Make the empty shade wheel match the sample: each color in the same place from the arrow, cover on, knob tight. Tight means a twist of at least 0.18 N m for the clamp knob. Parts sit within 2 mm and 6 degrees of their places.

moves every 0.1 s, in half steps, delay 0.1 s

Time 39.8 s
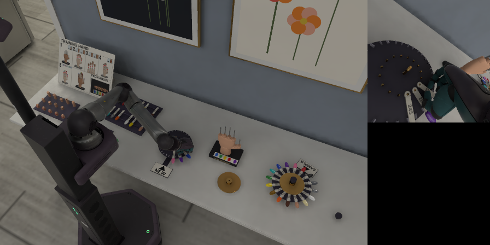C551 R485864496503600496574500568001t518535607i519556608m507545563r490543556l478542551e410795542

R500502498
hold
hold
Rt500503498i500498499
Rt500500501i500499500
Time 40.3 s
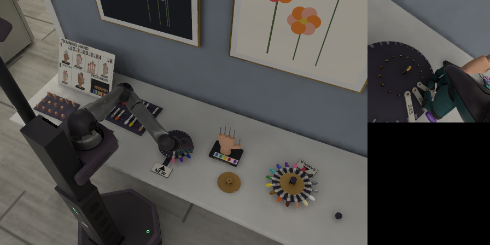C551 R485864496502600498574501568001t518535607i519556608m507545563r490543556l478542551e411795541

R500500498t500498500i500502500
Rt500495502i499504500
Rt500496501
Rt500497500
Ri500501500
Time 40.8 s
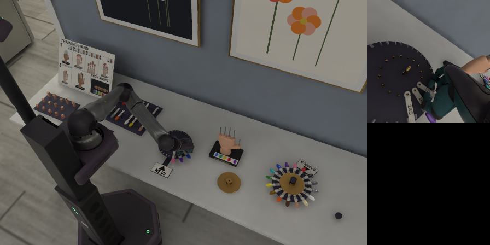C551 R485864496502600498574501568006t518532608i518560608m507545563r490543556l478542551e411795541

hold
R498490498t500499500
R498474500
R485454508500504498500t500501500i500501500m500500502r500499501l500499501e480474518
R463436526500512500500m500499505r500500503e448456534
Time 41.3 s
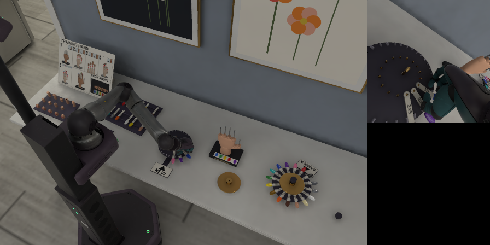C551 R485862496502600497574500568008t518530607i518560608m507545563r490543556l478542551e411795542

R432430548502522500500i500501500m500498507r500499504l500499504e399436551
R405434571502530500500m500499507r500498507l501497505e352414557
R383446585502536500500m500500506l501499506e311398548
R372460592500540502500t499501499r500499505e285382529
R368470591500542502500r500500502l500501503e276368502
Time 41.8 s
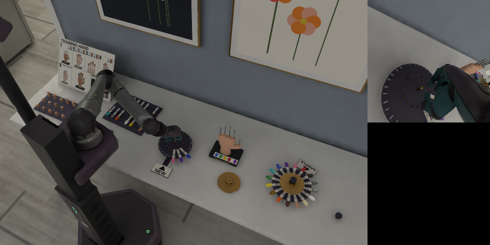C551 R469850509502600498585499553006t518531607i518562608m507543573r490540564l478539557e390781551

R368478591500544502500r500500502e286350473
R368484593500544500500e309336445
R368490593500544500500m499500501l501499501e351320428
R370494595500542500500e407312420
R370496595500542500500e465312423
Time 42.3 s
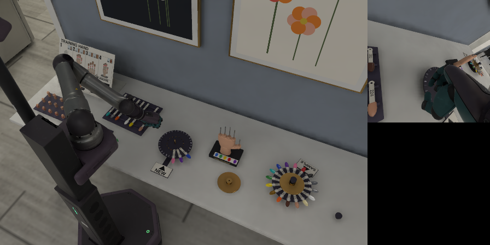C551 R442846529500600499597500524006t517532606i518562608m506544574r490540566l479539560e348751546

R369500599500542500500e508332434
R369500599500544500500e532368451
R367506599500542500500e536412470
R368510597500544500500
R368516595500544500500
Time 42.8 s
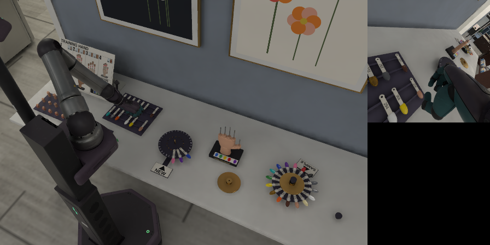C551 R415847550500600499600499493006t517532606i518562608m506544574r490540566l479539560e346719533

R370522593500544502500
R370532591502542502500
R373542590502542502500
R381554583500538500500
R397566572500534502500
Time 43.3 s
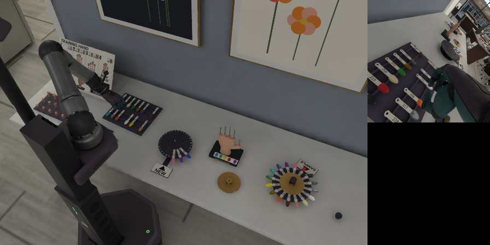C551 R387853570500600500593500463006t517532606i518562608m506544574r490540566l479539560e345723535

R425572552500524502500e498592536
R456568529502516502500
R482552512
R496530502
hold
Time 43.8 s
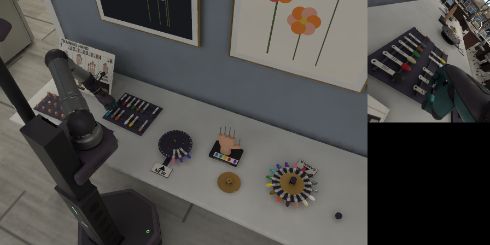C551 R375866579500600500586500450006t517532606i518562608m506544574r490540566l479539560e344740542

R500502498
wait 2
R500504496
R501510494
R499516494
R498518496
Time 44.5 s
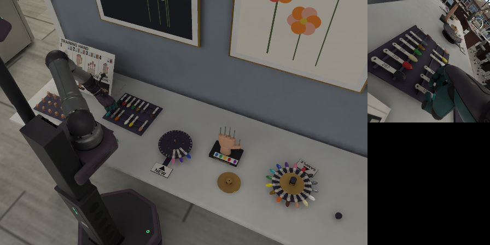C551 R375868579500600500586500450006t517532606i518562608m506544574r490540566l479539560e344742542

R500516498
R500512498
hold
hold
hold
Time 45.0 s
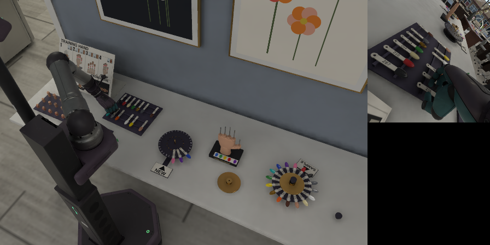C551 R375871579500600500586500450006t517532606i518562608m506544574r490540566l479539560e344745543

Rt500505500i500495500
hold
Ri500495500
R500500498500500500500i501495500
Rt500498500i500498499
Rt501500498i501496497m500500498r500500498l500501498
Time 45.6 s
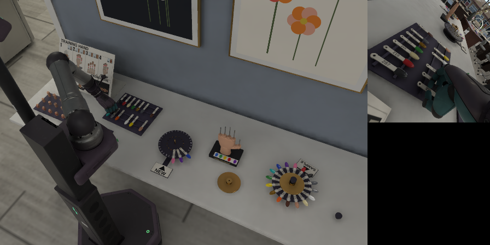C551 R375871579500600500586500450000t517536607i518558609m506543574r490540566l479539560e344745543

Rt501502497i501496497m501500497r500500497l501500497
Rt501503498m500500497r500500497l501500497
R500496498t500505498i500496499m500500497r500500497l501500497
R500490498m500500497r500500497
R500482498m500500497r500500497l500500498
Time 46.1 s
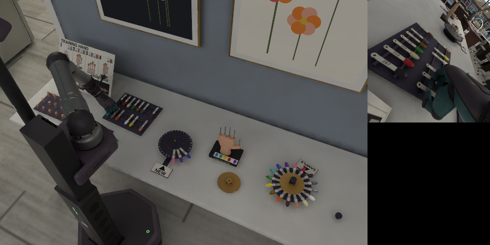C551 R375871579500600500586500450000t518535606i519556608m506544570r490540562l479539556e344745543

R500474496m500500497r500500497l500500498
R500470496
R500476498t501505498m500500497r500501497l500501498
hold
Rm500500497l500501498
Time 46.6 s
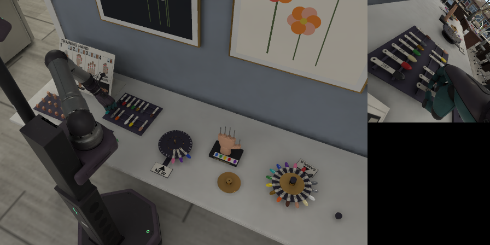C551 R375866579500600500586500450000t517535606i518557608m506544566r490540558l479540553e344741542

hold
Rm500501498r500501499l500501499
hold
R502488496
R505472495500498500500m500501500r499501499
R520452484500492500500
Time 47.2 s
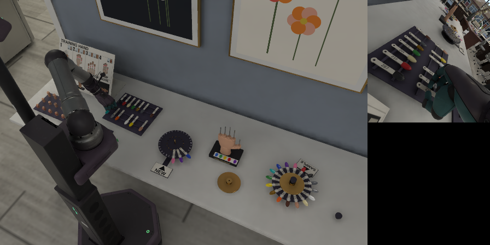C551 R375866579500600500586500450001t518535606i518557608m506545563r490541557l478541551e344741542

R544434471500482500500
R574426450500470500500
R601428433500460500500
R618438419498454500500e518416466
R627450414498450500500e518432470
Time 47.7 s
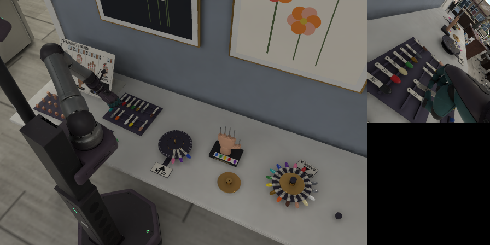C551 R385854572500600500593500463001t518535606i518557608m506545563r490542556l478541551e345726537

R631462411498448500500e511454477
R632470409498446500500e498478484
R632476409498446500500
R632482409498446500500
R634488407498446500500
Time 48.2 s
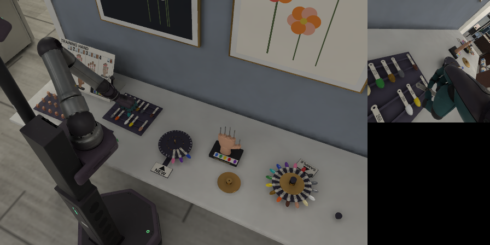C551 R412846554500600498600500500001t518535606i518557608m506545563r490542556l478541551e347717532

R634490407500446500500e446664550
R634492409500444498500
R633494411500444498500t500505498i501495498r500501499
R635500413502444498500
R635504411502444498500e669678570
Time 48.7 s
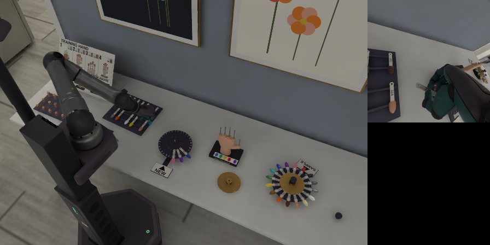C551 R439844535500600496592501538000t518535606i518557608m506545563r490542556l478541551e343747543

R636512409502444498500e707656551
R636518409500444498500e727640521
R636526409500444500500e737618492
R634534409500446500500e730604463
R625546412502450500500e708592440
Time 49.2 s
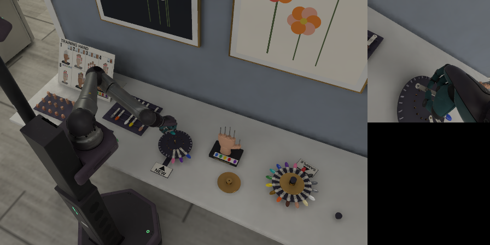C551 R467846517503600496570501571000t517536606i519556609m506545563r490543556l478541551e383779552

R610558420502454498500e674580428
R584564439502466498500e625562434
R551564462502478498500e572546452
R524550483e532530472
R507530493
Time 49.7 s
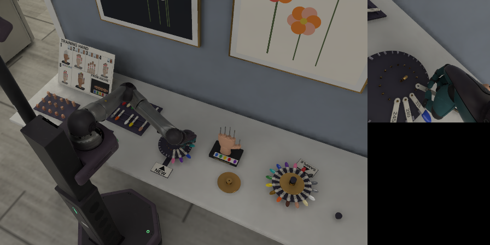C551 R489858503504600498546500589000t517536606i519556609m506545563r490543556l478541551e417794539

hold
hold
hold
hold
hold
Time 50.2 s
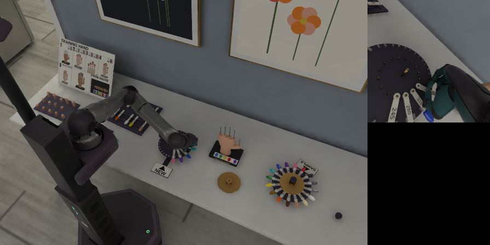C551 R490862502504600498545500589000t517535606i519556609m506545563r490543556l478541551e418797538

R498500500
R498500502
hold
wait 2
R500498496503506506500
R502498496505512513500
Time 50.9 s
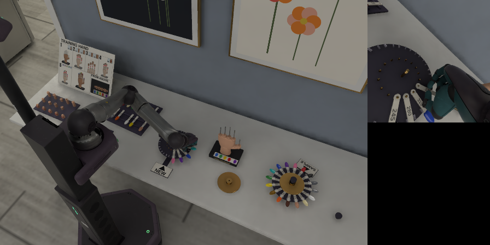C551 R489862502504600498545500589000t517535606i519556609m506545563r490543556l478541551e418797538

R502500496507514513500
R500502496505510511500
R498504496
R498504498
R500506498
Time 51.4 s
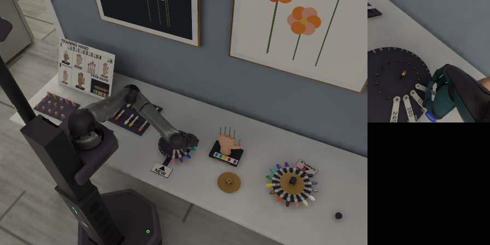C551 R490862502497600501551501586000t517536606i519556609m506545563r490543556l478541551e421794537

R500510498502500502500
R500512498
R500512498502500502500
hold
hold
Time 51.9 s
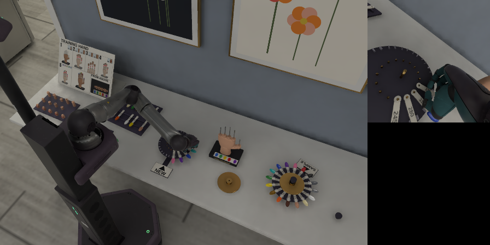C551 R490864502495600502551500586001t517535607i519556608m506545563r490543556l478541551e422795536

hold
R498498498495502491500
R496492498492504485500
R496494498490502485500e464508516
hold
